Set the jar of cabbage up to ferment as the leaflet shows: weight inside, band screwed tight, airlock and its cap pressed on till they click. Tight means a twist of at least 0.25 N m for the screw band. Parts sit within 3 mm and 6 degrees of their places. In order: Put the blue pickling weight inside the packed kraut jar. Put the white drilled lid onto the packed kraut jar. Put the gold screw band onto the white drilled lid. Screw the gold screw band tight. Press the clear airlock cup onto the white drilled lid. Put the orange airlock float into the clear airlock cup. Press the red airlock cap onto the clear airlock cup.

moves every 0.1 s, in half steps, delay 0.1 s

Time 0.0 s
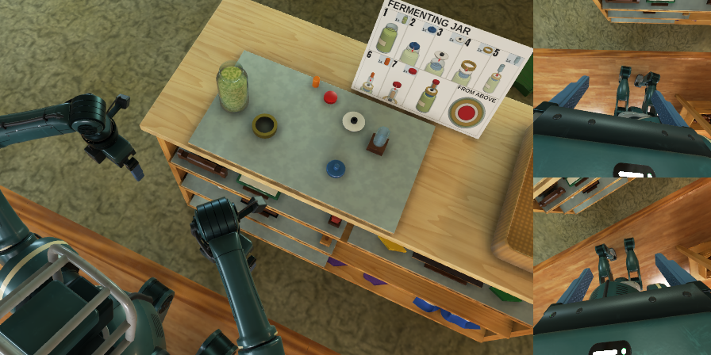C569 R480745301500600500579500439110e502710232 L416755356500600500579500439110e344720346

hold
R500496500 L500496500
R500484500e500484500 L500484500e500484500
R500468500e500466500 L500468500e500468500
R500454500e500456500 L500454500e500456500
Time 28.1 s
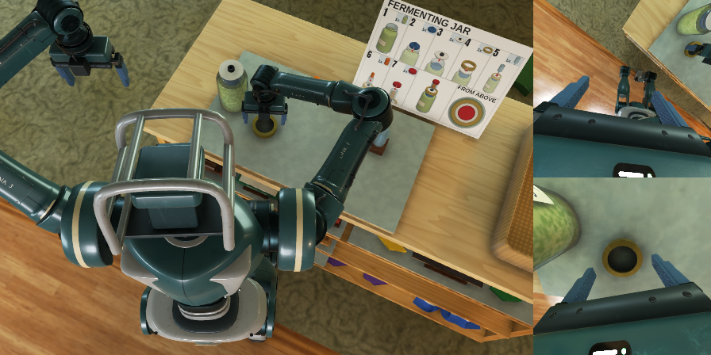C569 R500820419500600500600500495092e559739381 L408728392500600500600500498110e355692341

R500538500
R500524500
R500512500
hold
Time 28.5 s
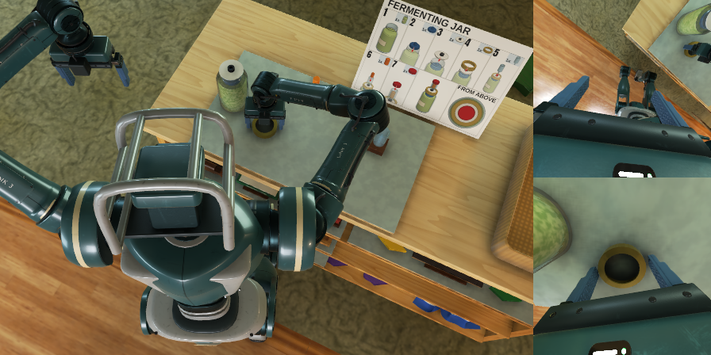C569 R500826419501600500600499495087e558742382 L408728392500600500600500498110e355692341

hold
R498500501500500500478
hold
R500500500
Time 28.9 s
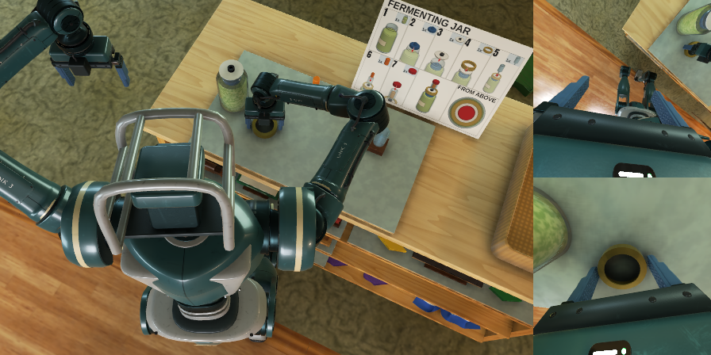C569 R500826419501600500600499495076e558742382 L408728392500600500600500498110e355692341

hold
hold
hold
R500468500500498500500
R498434501500496500500
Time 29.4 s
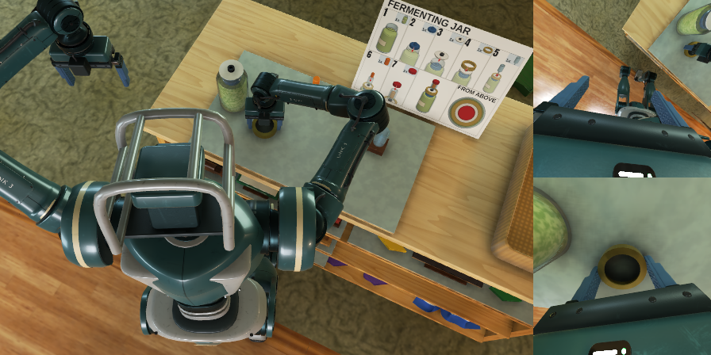C569 R500826419501600500600499495075e558741381 L408728392500600500600500498110e355692341

R497404503500492500500
R496394506500488500500e506446487
R491386510500486500500e499444490
R487386511500486500500e489446493
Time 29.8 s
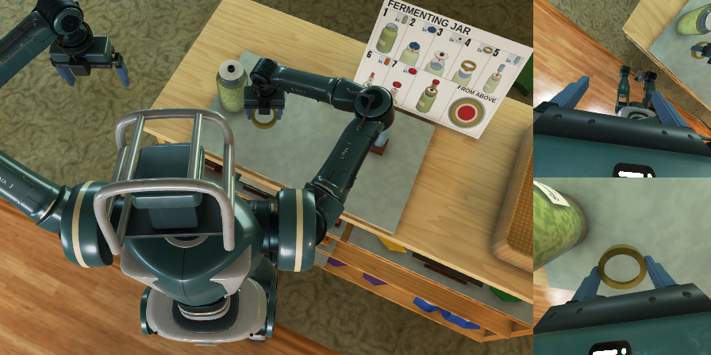C569 R499806420500600501600500502075e560731379 L408728392500600500600500498110e355692341

R480388520500484500500
R472392529499484498500
R457404541497484499500
R444422552500486500500
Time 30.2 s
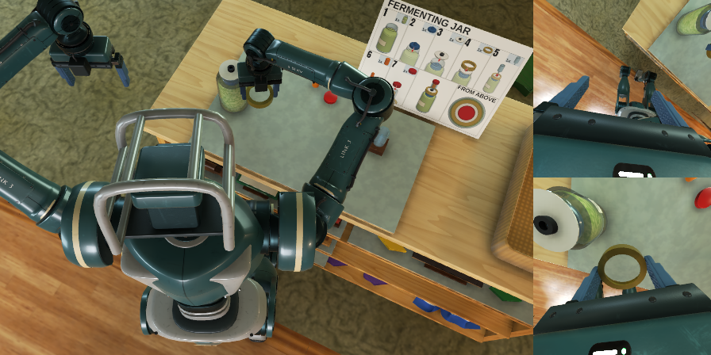C569 R495783425500600500599500513075e552722381 L408728392500600500600500498110e356692341

R432460565500488500500
R426494571500490500500
R437520561
R456528543
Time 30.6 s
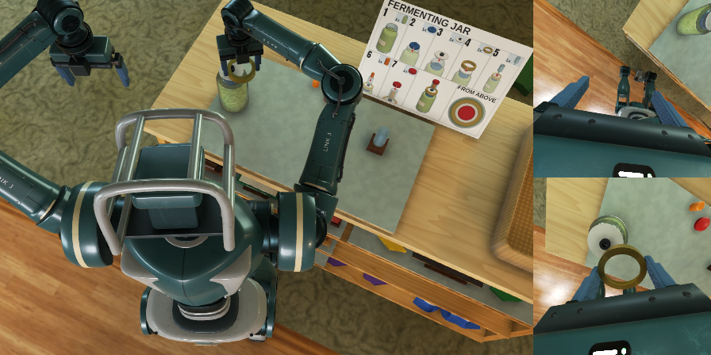C569 R480776438500600499598500521075e533724388 L408728392500600500600500498110e356692341

R478520523
R494510508
R501502502
hold
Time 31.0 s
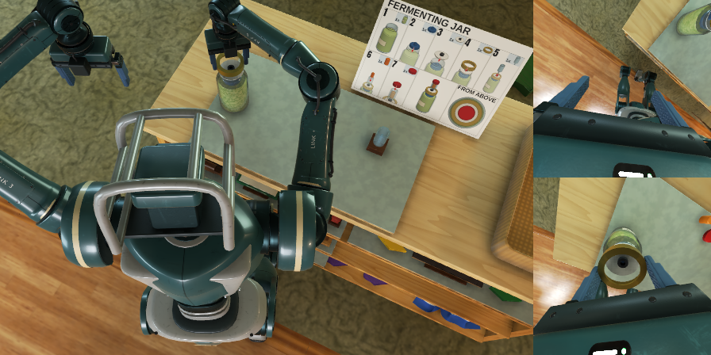C569 R476779442500600500598500521075e529725389 L408728392500600500600500498110e356692341

hold
R500504500
R503508501
R503510501
R500510500
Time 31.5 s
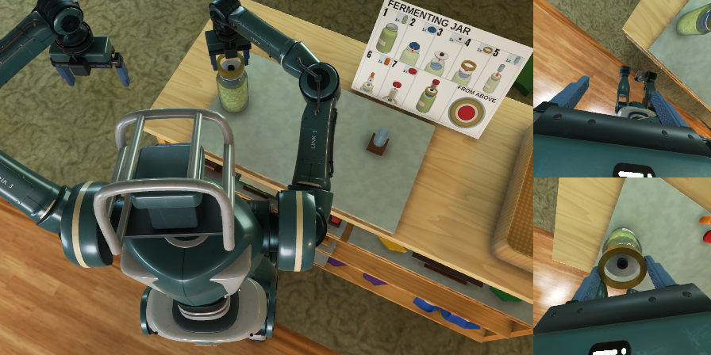C569 R477780442500600500598500521075e529726389 L408728392500600500600500498110e355692341

R500510500
R500510500
R500510500
R500510500
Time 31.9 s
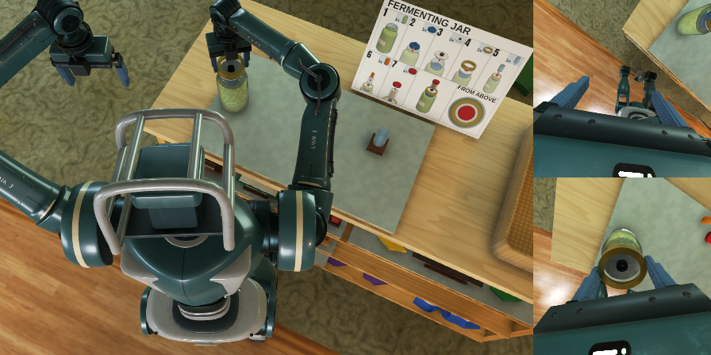C569 R477783442500600500598500521075e529727389 L408728392500600500600500498110e355692341

R500510500
R500510500
R500510500
R500510500
